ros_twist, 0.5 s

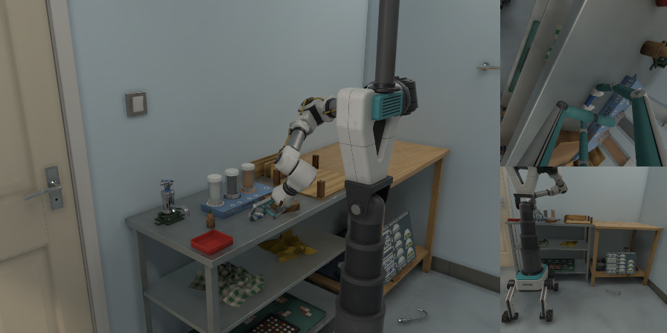R 416 34 816, 64 2 -77, 76 3 64, 72, tips 0 53 154, 32 18 200, -32 18 200. Base. Camera -608 1134 1506, 67 -68 -30, -72 -70 -1

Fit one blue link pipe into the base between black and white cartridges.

twist: {linear: {x: 0.058, y: 0.001, z: 0.073}, angular: {x: 0.87, y: -0.05, z: -1.00}}
gripper: {position: 0.057}
thumb: {thumb_x: 0.000, thumb_y: 0.000, thumb_z: 0.000}
index: {index_x: 0.000, index_y: 0.000, index_z: 0.000}
middle: {middle_x: 0.000, middle_y: 0.000, middle_z: 0.000}
cmd_vel: {linear: {x: 0.000, y: 0.000}, angular: {z: 0.000}}
